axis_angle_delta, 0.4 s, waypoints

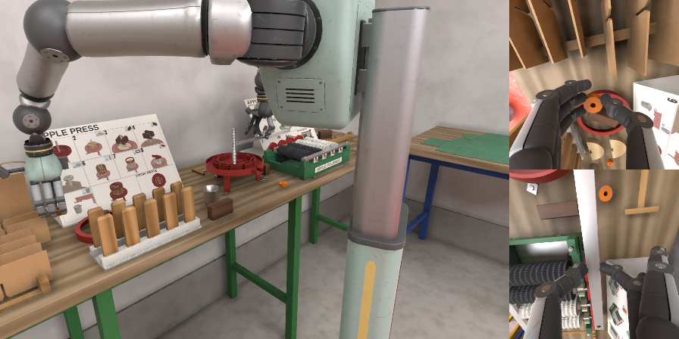R 429 -549 137, 0 0 -100, 94 -34 0, 14, tips 0 -18 144, 23 88 141, 0 14 146, -23 77 145. L 656 287 114, 0 1 -100, 82 -57 -1, 19, tips 0 18 145, 23 -13 145, 0 -19 147, -23 -17 146. Base. Camera -154 772 499, 40 -85 -34, -90 -43 -1

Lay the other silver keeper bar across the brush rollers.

right position: -8.9 -7.9 -0.1; rotation: -0.39 0.92 0.00 0.2; gripper: 0.0; thumb: 0.0 1.3 -0.6; index: 0.0 0.1 -0.1; middle: 0.0 -2.1 -0.9; ring: 0.0 0.0 0.0
left position: 0.0 0.0 0.0; gripper: 0.4; thumb: 0.0 -0.9 -0.3; index: 0.0 0.0 0.0; middle: 0.0 0.9 -0.3; ring: 0.0 0.8 -0.3
base: 0.0 0.0 0.0
